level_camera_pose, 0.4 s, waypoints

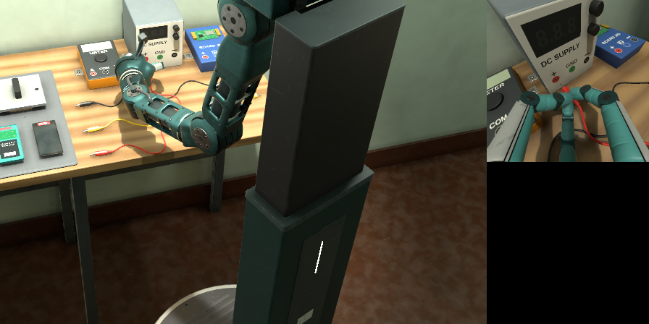R -156 1262 1622, 21 49 84, 71 52 -48, 0, tips 0 -1 143, 10 6 149, -10 6 149. Base. Camera 1311, 5 70 71, 100 -8 0
R461816656521549584571552452000t500500500i500500500m500500500 B500500500

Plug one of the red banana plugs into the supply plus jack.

R460816658521549584571552452012t500506496i474484478m527484478
